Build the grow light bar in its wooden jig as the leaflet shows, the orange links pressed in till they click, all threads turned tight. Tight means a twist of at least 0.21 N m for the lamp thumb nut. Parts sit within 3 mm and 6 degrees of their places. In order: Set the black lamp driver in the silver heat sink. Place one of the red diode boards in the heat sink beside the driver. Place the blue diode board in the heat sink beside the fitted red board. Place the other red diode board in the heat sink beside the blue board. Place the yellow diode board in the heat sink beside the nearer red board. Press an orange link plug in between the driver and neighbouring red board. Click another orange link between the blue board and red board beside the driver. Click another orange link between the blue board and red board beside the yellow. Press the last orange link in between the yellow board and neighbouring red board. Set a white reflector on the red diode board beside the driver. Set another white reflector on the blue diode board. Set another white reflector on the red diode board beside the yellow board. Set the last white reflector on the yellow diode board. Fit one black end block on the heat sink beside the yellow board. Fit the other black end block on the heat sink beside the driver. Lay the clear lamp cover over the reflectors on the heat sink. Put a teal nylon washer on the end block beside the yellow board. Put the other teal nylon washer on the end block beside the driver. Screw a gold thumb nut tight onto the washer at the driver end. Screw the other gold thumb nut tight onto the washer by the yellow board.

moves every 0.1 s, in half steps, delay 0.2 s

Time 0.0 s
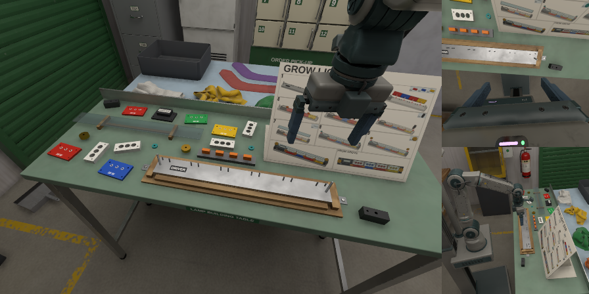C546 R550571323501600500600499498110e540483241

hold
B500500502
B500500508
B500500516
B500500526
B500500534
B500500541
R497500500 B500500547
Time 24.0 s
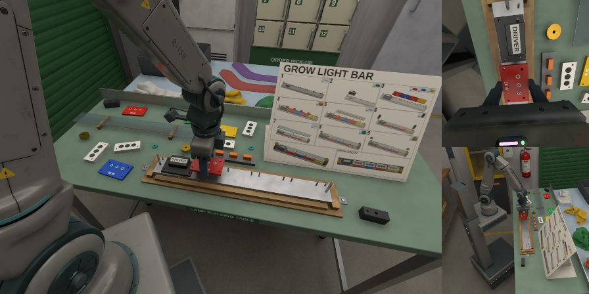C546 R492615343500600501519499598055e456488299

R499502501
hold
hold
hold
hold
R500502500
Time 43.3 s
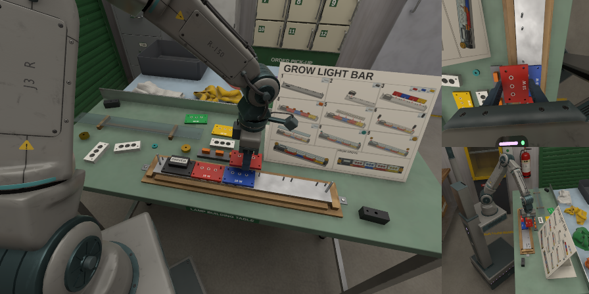C546 R522613346499600501484501401055e453501326

R550508459500502500500
R530512479
R514514492
R503510497
R500504500
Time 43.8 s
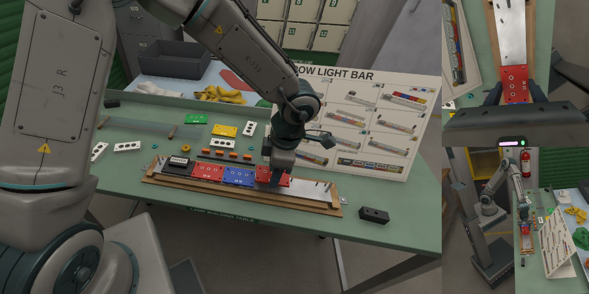C546 R536615335499600501482500402055e466504327

hold
R500500500
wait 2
R500500500
R499504501
R499506501
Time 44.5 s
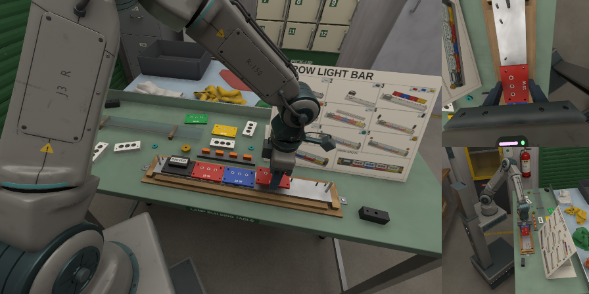C546 R536616335500600501482501402055e467505327

R500508500
R500510500
R500512500
R500512500
R500512500
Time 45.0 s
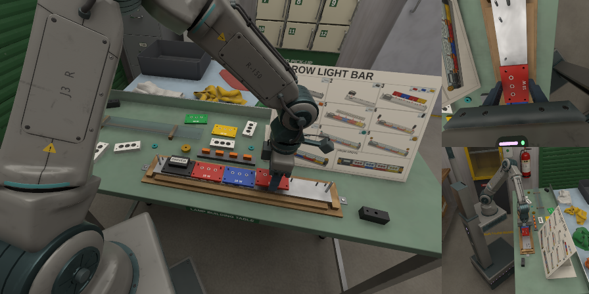C546 R536619335499600501482501402055e467506328

R500510500
R499510499
R499508499
R500504500
R500502500
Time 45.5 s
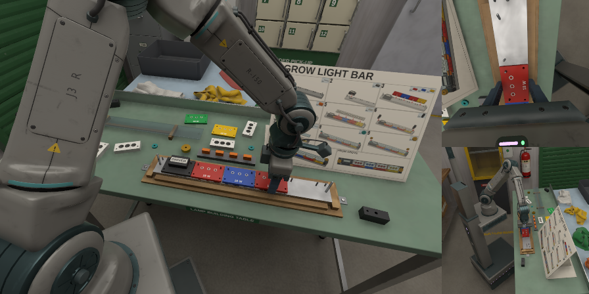C546 R536622335499600501482501402055e469507329

hold
hold
R500500500
hold
hold
hold
R500500500500500500511
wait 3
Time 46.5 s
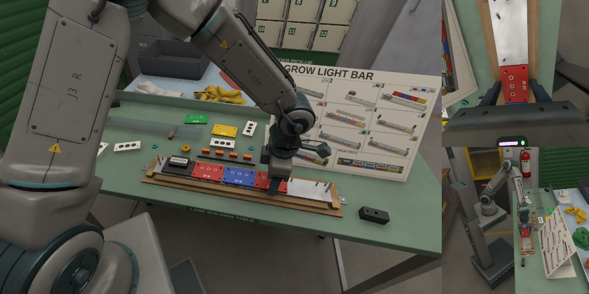C546 R536622335499600501482500402066e469508329

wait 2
R499490501
R497478506
R490466521
R480462542500502500500
R466472571
R456484592500502500506
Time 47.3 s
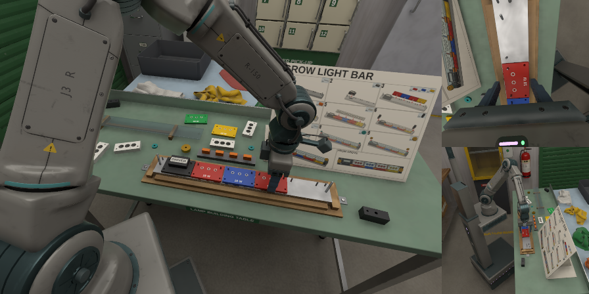C546 R535618337499600501482501402066e466506328

R447494606500502500500
R443498613500502500500
R443500616500502500500
R442502617500502500500
R443504616500504500500e460536542
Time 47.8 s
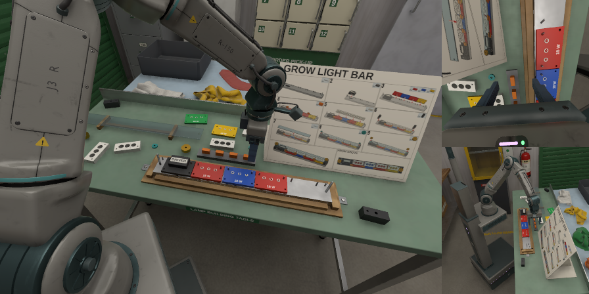C546 R523613361500600500480500402072e454507334

R444510612e464542544
R453522595
R464534572
R477532545501502501500
R487526524
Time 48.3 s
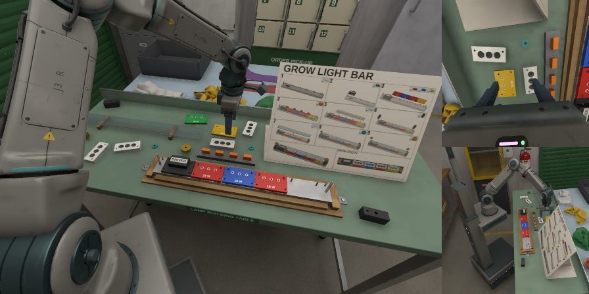C546 R508616390500600499478499402072e444517344

R497514508
R500506503
hold
hold
hold
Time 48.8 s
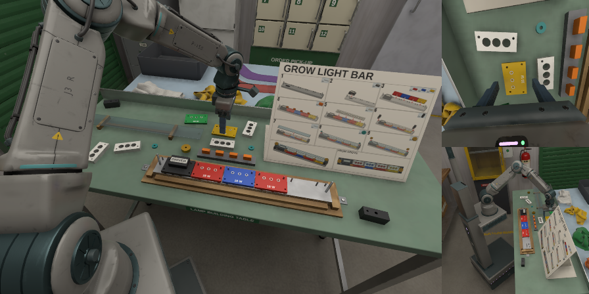C546 R504622397499600500477500403072e444522348

R500502500
R500506500501500499500
R500516500
R500524500
R501528501
R501526501
